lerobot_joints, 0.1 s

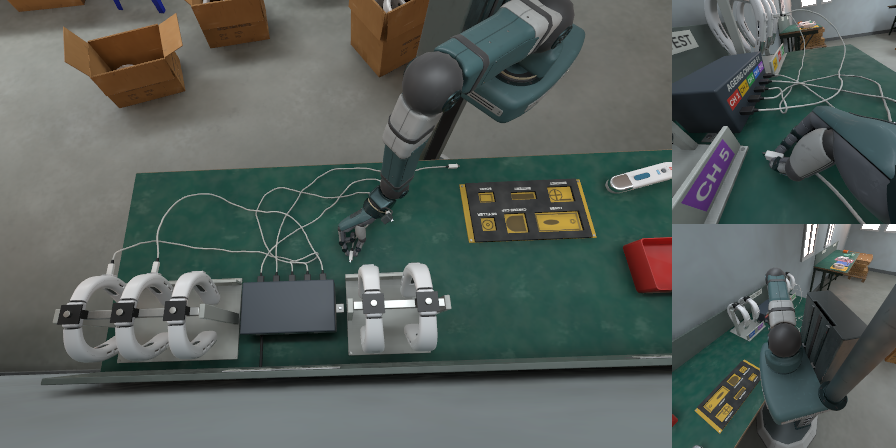R joints 96 72 111 -53 68, 39 -538 11, 50 -53 -68, -81 -57 -15, 0, tips 15 36 124, 16 57 125, 6 44 64. Torso joints 716. Base. Camera 208 -730 989, -25 22 -94, 72 70 -3
{"j1.pos": 96.2, "j2.pos": 71.6, "j3.pos": 110.7, "j4.pos": -52.6, "j5.pos": 67.9, "grip.pos": 0, "thumb_x.pos": 15.2, "thumb_y.pos": 35.9, "thumb_z.pos": 123.8, "index_x.pos": 16.2, "index_y.pos": 56.7, "index_z.pos": 125.3, "middle_x.pos": 6.4, "middle_y.pos": 44.2, "middle_z.pos": 64.4, "t1.pos": 716.0, "forward.pos": 0.0, "left.pos": 0.0, "turn_left.pos": 0.0}

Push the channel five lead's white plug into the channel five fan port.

{"j1.pos": 96.8, "j2.pos": 69.4, "j3.pos": 110.9, "j4.pos": -46.3, "j5.pos": 75.3, "grip.pos": 0, "thumb_x.pos": 16.1, "thumb_y.pos": 42.0, "thumb_z.pos": 122.0, "index_x.pos": 17.1, "index_y.pos": 50.6, "index_z.pos": 123.3, "middle_x.pos": 6.3, "middle_y.pos": 44.1, "middle_z.pos": 64.0, "t1.pos": 716.0, "forward.pos": -0.2, "left.pos": 0.0, "turn_left.pos": 0.0}
